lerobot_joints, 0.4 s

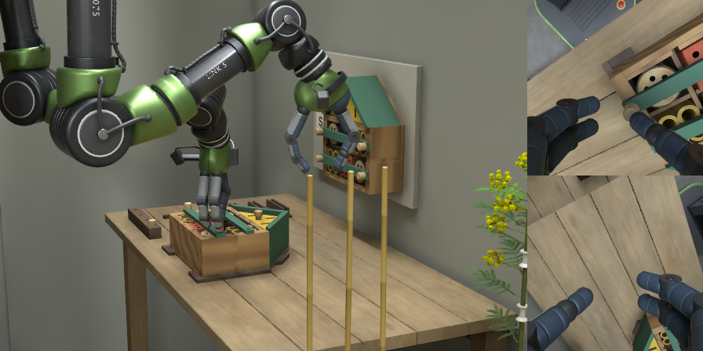R joints 5 -10 131 -16 -83 -158, 425 -279 261, 0 0 -100, -86 50 0, 40, tips 0 -29 145, 12 28 146, -12 28 147. L joints -52 0 97 -37 -97 -90, 360 -41 122, -4 -5 -100, 74 67 -6, 27, tips 0 22 145, 12 -22 147, -12 -22 147. Torso joints 828. Base. Camera -425 -1413 555, 53 82 -22, 84 -55 -1
{"right_j1.pos": 4.6, "right_j2.pos": -10.4, "right_j3.pos": 130.6, "right_j4.pos": -16.3, "right_j5.pos": -83.3, "right_j6.pos": -157.8, "right_grip.pos": 32, "right_thumb_x.pos": 0.0, "right_thumb_y.pos": -29.1, "right_thumb_z.pos": 145.3, "right_index_x.pos": 11.5, "right_index_y.pos": 28.1, "right_index_z.pos": 146.3, "right_middle_x.pos": -11.5, "right_middle_y.pos": 28.0, "right_middle_z.pos": 146.6, "left_j1.pos": -51.7, "left_j2.pos": -0.3, "left_j3.pos": 97.2, "left_j4.pos": -36.9, "left_j5.pos": -97.3, "left_j6.pos": -90.5, "left_grip.pos": 22, "left_thumb_x.pos": 0.0, "left_thumb_y.pos": 22.0, "left_thumb_z.pos": 144.6, "left_index_x.pos": 11.5, "left_index_y.pos": -22.3, "left_index_z.pos": 146.8, "left_middle_x.pos": -11.5, "left_middle_y.pos": -22.4, "left_middle_z.pos": 146.9, "t1.pos": 828.4, "forward.pos": 0.0, "left.pos": 0.0, "turn_left.pos": 0.0}

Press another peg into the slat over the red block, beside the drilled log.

{"right_j1.pos": 4.8, "right_j2.pos": -10.2, "right_j3.pos": 130.6, "right_j4.pos": -16.2, "right_j5.pos": -83.5, "right_j6.pos": -158.0, "right_grip.pos": 32, "right_thumb_x.pos": 0.0, "right_thumb_y.pos": -28.8, "right_thumb_z.pos": 145.0, "right_index_x.pos": 11.5, "right_index_y.pos": 28.3, "right_index_z.pos": 146.2, "right_middle_x.pos": -11.5, "right_middle_y.pos": 28.1, "right_middle_z.pos": 146.5, "left_j1.pos": -51.3, "left_j2.pos": -0.3, "left_j3.pos": 95.1, "left_j4.pos": -35.2, "left_j5.pos": -95.7, "left_j6.pos": -89.8, "left_grip.pos": 23, "left_thumb_x.pos": 0.0, "left_thumb_y.pos": 23.3, "left_thumb_z.pos": 147.0, "left_index_x.pos": 11.5, "left_index_y.pos": -22.4, "left_index_z.pos": 146.3, "left_middle_x.pos": -11.5, "left_middle_y.pos": -23.0, "left_middle_z.pos": 147.1, "t1.pos": 827.2, "forward.pos": -0.1, "left.pos": -0.2, "turn_left.pos": 0.0}
